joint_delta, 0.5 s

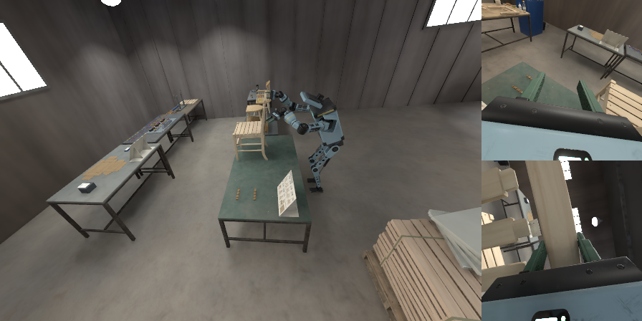R joints 109 25 -39 75 44 -42 104, 732 -171 1441, 91 40 14, -15 -1 99, 56. L joints 118 36 -69 87 27 -90 -117, 699 305 1283, 84 42 -35, 44 -90 0, 63. Torso joints 448. Base. Camera 641 2235 2104, 18 -80 -57, -98 -14 -12

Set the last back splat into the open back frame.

R484502503516480500514490 L500500500501500500500500 B500500500
